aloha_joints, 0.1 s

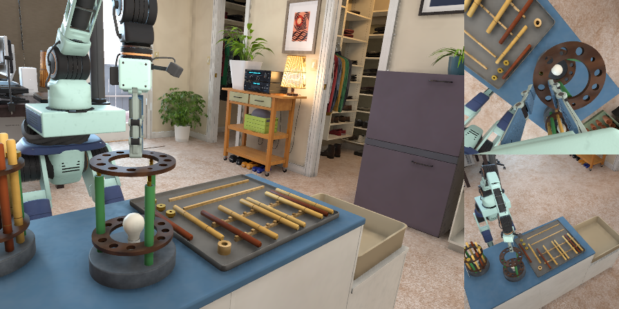R joints -6 34 -13 88 8 58 112, 573 -32 951, 1 0 -100, 86 -52 1, 34. Torso joints 327. Base. Camera 1232 -363 1131, -71 66 -25, 67 74 7
[-0.096, 0.587, -0.218, 1.542, 0.138, 1.019, 1.955, 0.24, 0.327, 0.000, 0.000, 0.000]

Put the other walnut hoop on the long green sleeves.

[-0.090, 0.599, -0.217, 1.535, 0.146, 1.021, 1.956, 0.00, 0.327, 0.000, 0.000, 0.000]
